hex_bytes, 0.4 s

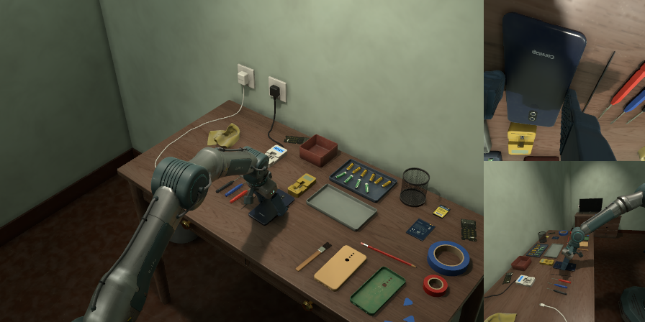R -8 1270 1398, 11 92 38, -73 -19 66, 72. Camera 1295, -4 62 78, 100 6 0

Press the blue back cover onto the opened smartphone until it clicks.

803801819805809801000
